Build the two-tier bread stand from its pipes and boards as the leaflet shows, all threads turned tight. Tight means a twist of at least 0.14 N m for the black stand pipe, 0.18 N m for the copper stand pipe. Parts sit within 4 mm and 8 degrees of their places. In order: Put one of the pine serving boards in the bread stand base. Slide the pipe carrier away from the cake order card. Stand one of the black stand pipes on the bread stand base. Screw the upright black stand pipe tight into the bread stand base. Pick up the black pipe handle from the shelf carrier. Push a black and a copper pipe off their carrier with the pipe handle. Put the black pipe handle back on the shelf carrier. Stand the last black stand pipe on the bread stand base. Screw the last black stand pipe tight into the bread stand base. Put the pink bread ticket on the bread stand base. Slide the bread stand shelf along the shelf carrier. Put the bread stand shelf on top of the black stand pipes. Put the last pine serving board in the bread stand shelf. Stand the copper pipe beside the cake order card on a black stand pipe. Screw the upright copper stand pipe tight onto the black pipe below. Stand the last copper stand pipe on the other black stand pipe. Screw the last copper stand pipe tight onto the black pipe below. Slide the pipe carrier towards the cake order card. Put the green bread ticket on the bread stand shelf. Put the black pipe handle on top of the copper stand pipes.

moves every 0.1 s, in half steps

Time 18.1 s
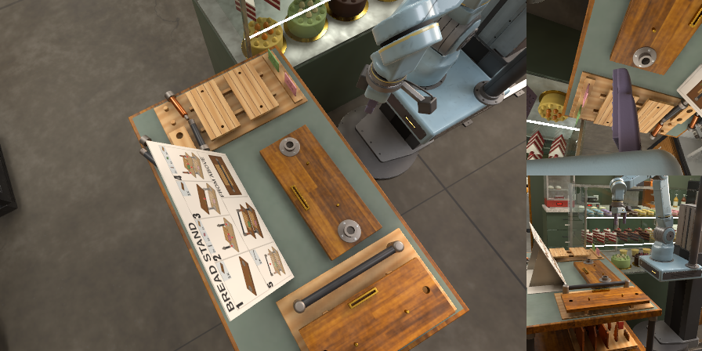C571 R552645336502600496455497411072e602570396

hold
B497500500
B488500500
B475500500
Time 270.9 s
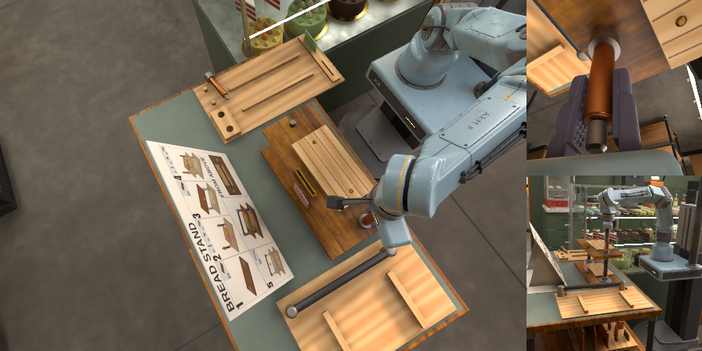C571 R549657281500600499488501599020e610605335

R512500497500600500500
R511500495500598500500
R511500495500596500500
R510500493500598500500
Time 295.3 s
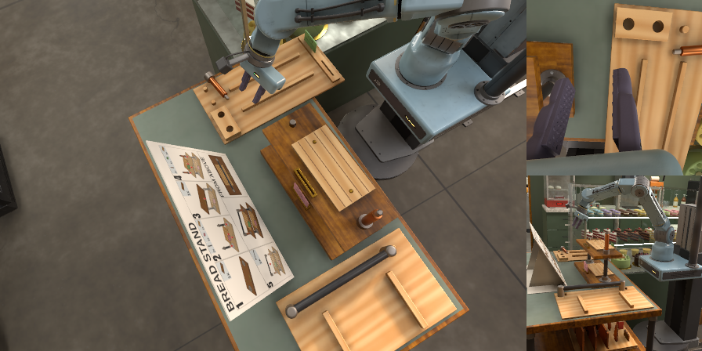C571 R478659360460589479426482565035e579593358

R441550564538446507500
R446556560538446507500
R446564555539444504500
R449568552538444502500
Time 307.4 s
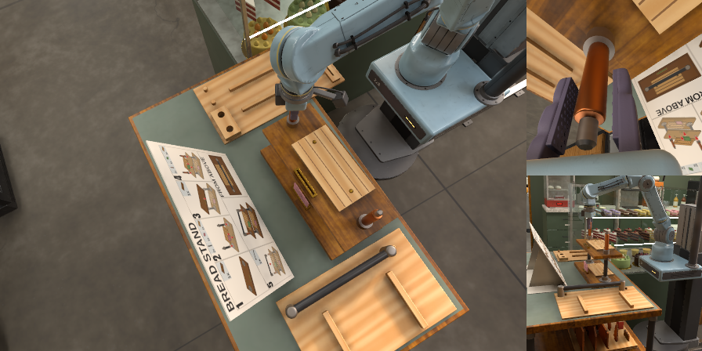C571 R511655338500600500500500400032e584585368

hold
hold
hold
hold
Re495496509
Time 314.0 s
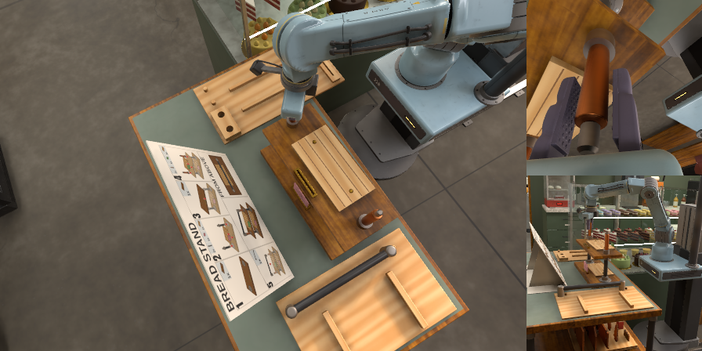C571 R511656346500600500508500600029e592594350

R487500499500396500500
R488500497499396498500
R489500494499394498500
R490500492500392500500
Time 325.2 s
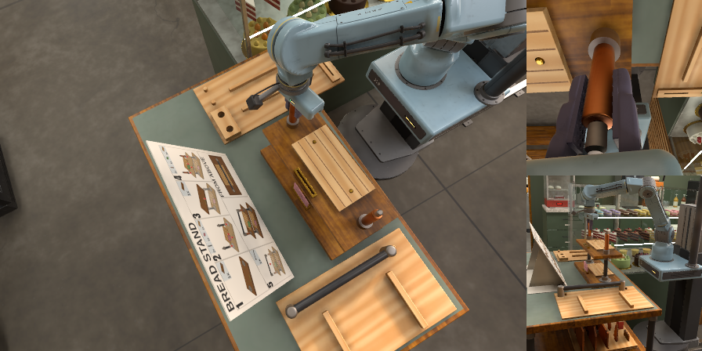C571 R509657344500600499443501582020e589593352

R509500505502602499500e511516475
R510500502500602500500e511518475
R509500500502604499500
R509500500502600499500
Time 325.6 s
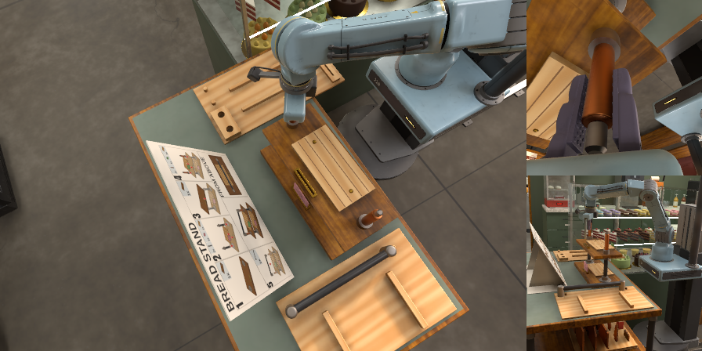C571 R510657345500600499507501600020e591597347

R510500498500600500500
R509498496500600500500
R506498495500598500500
R506498493500600500500
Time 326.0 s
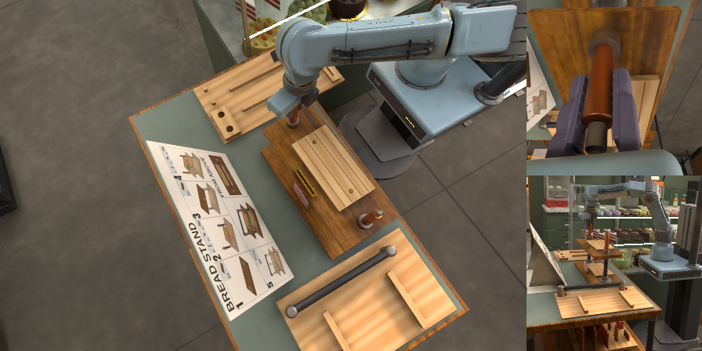C571 R512657344500600499580501561020e593599344

R506498493500598500500e503514483
R503500492500598500500
R501500493500598500500
R501500493500596500500
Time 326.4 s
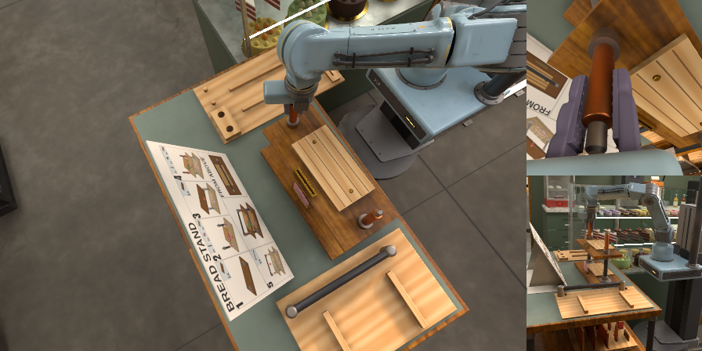C571 R513657342500600499600500492020e594601341

R499500492500596500500
R497498493500596500500e496518486
R498498495500578500500e497520484
R498498496500540500500
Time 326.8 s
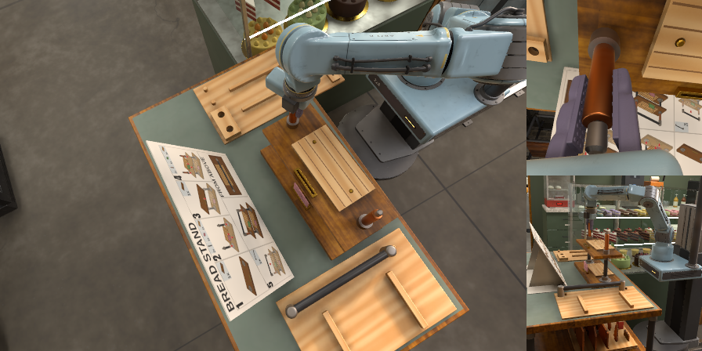C571 R512657341500600499577499436020e594605339

hold
hold
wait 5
R500496500500500500510
R500496500500500500509
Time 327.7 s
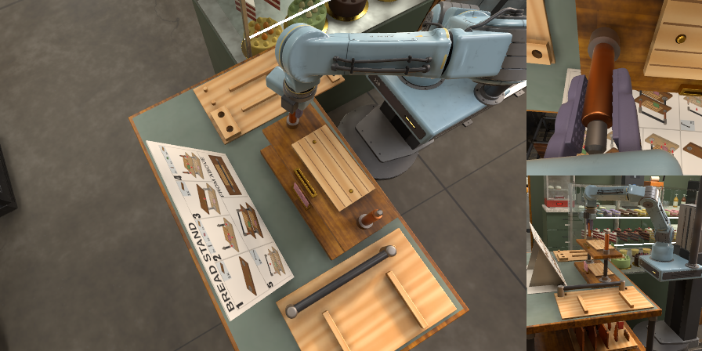C571 R512657341500600499576499435024e594605338

hold
hold
R503502501500482500500e503486512
R508502503500442500500e506466528
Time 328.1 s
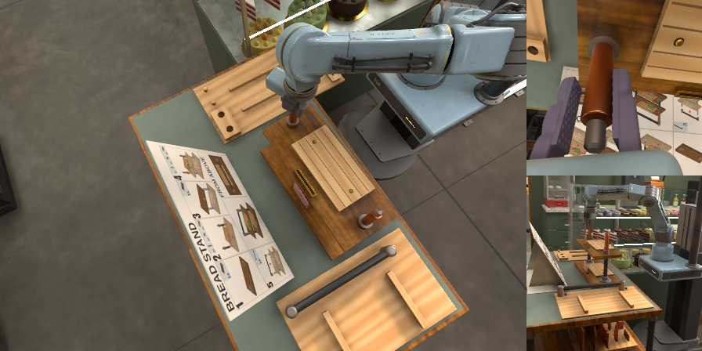C571 R513657341500600499583499444029e594603340

R510500507500412500500
R506498508500404500500
R502500510500404500500
R499500513500404500500
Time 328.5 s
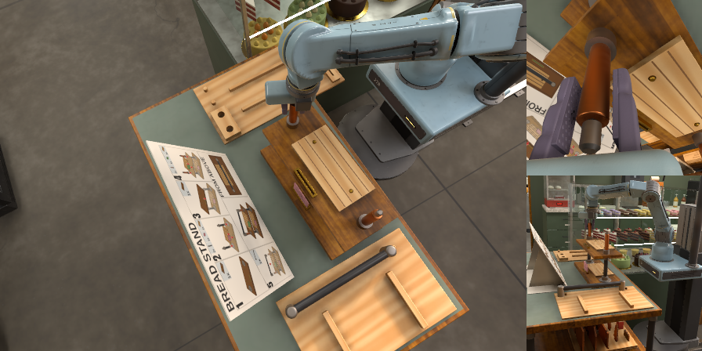C571 R514657343500600499599500513029e595598344

R499500512500402500500
R496500511500402500500
R493500510500400500500
R491500509500402500500
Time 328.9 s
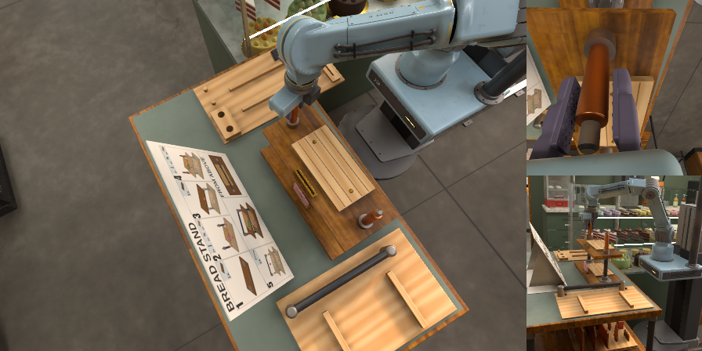C571 R513657345500600499565500576029e593595348

R490500507500400500500e487492515
R487500506500396500500e487492515
R487500501500394500500e484492518
R487500499499396498500e485492520
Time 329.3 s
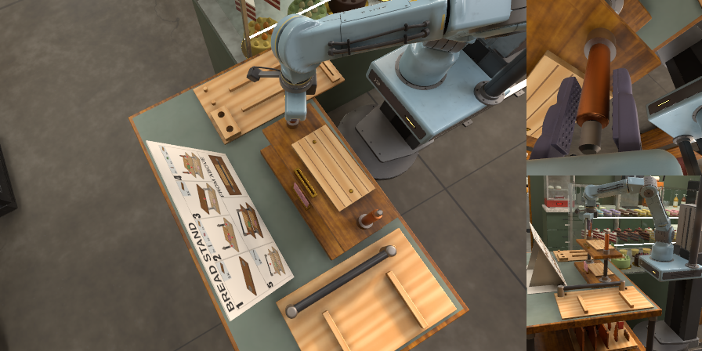C571 R510657346500600500492500600029e591593352

R488500497499394498500e484492518
R487498495500394500500
R489500494500394500500
R491500491500394500500
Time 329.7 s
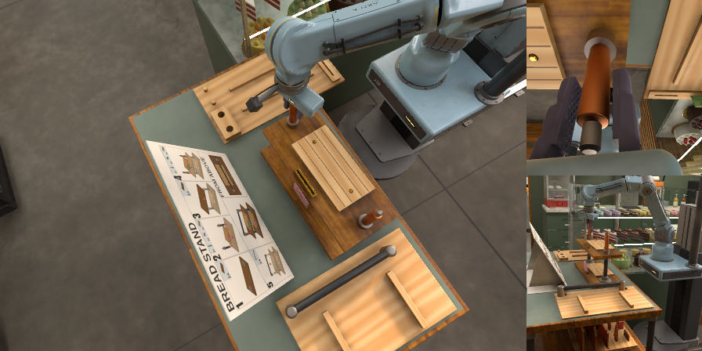C571 R508657344500600500423500563029e587591356

R493500490500392500500
R497500488499392498500
R498500486499390498500
R499500487500392500500
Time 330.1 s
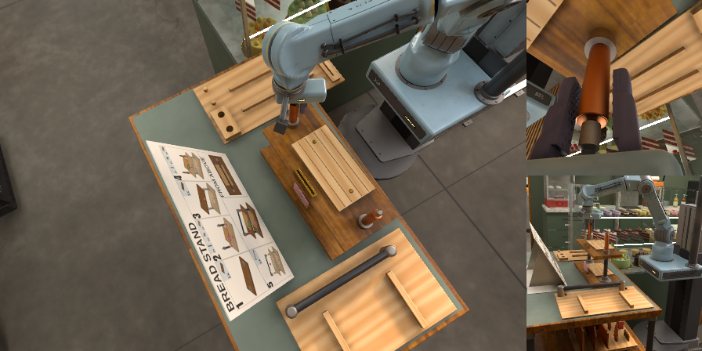C571 R507657342500600499401500488029e585589360

R503500488500390500500
R506500489500390500500e498494514
R508500490500392500500e499494513
R511500491500392500500e499490518
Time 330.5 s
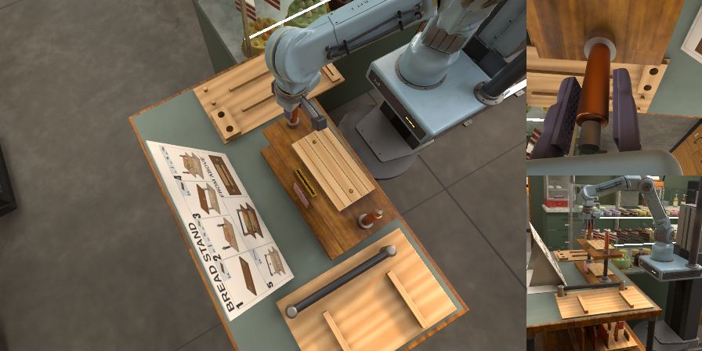C571 R508657339500600499442499419029e584587364

R511500495500392500500e498488521
R513500499500394500500
R512500503500400500500
R507500506500434500500
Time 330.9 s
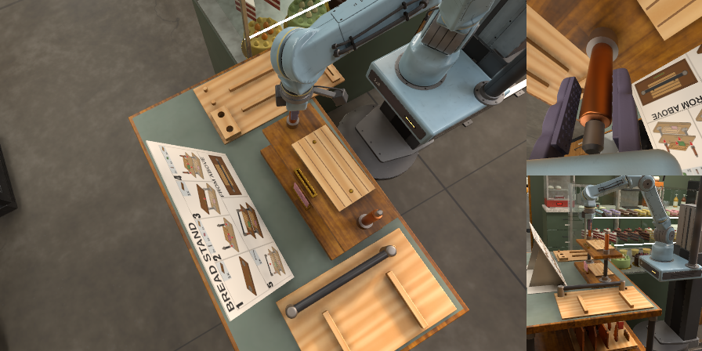C571 R511656339500600499512499401029e584585369

R502500504500474500471
hold
hold
hold
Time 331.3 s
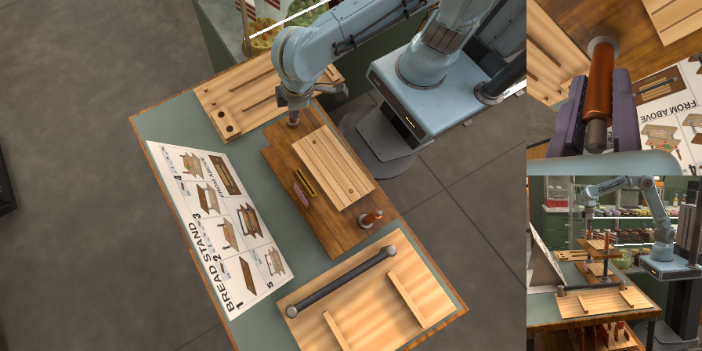C571 R511657340500600499518499402020e584584370

R500500500500506500500
R496500502500542500500
R494500501500584500500
R492500501502604499500
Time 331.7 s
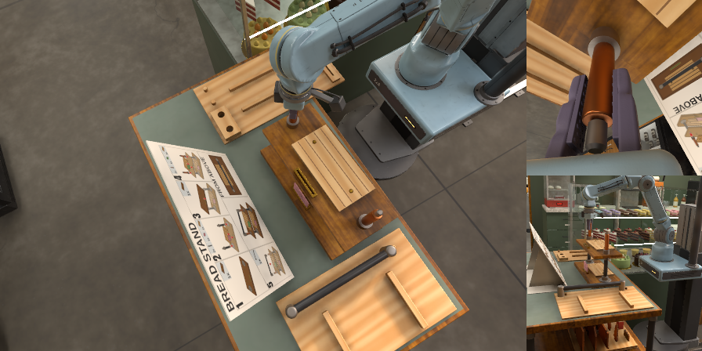C571 R510657340500600499475499403020e584585368

R491500504500608500500
R494500505500606500500
R494500507500606500500
R495500509500608500500
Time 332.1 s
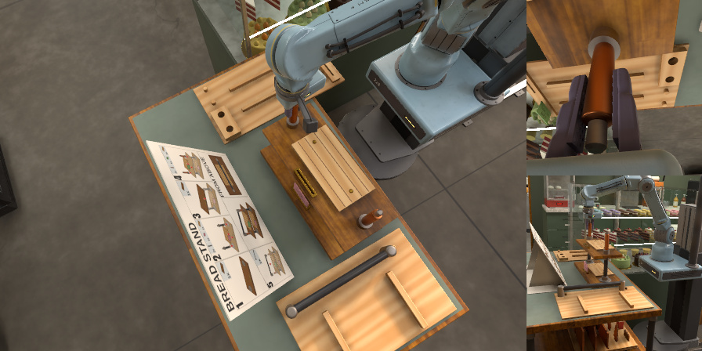C571 R508657341500600499413500451020e585587363

R497500508500608500500e506512475
R500500509500610500500
R501500508500608500500
R501500508500608500500
